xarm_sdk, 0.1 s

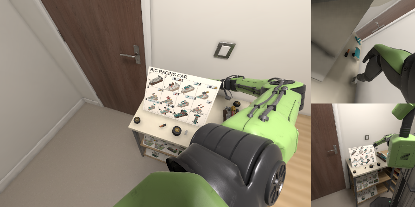R 361 -672 91, 36 -24 -90, 86 47 22, 29, tips 15 17 124, 15 77 126, 7 44 74, -10 40 66. Base. Head -38 52. Camera 109 -46 679, 49 -38 -79, -61 -79 0
arm.set_servo_cartesian([360.5, -672.4, 90.9, 166.4, 21.9, 113.5])
arm.set_gripper_position(255)
arm.move_thumb(14.5, 16.7, 124.5)
arm.move_index(14.7, 77.4, 125.8)
arm.move_middle(6.5, 43.6, 73.8)
arm.move_ring(-9.8, 40.2, 66.0)
base.move(0.0, 0.0, 0.0)
head.move(-37.9, 52.1)

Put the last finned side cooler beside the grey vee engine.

arm.set_servo_cartesian([362.1, -674.7, 89.9, 166.5, 22.2, 112.8])
arm.set_gripper_position(253)
arm.move_thumb(14.7, 16.5, 124.5)
arm.move_middle(6.5, 43.6, 73.9)
arm.move_ring(-9.9, 40.2, 65.8)
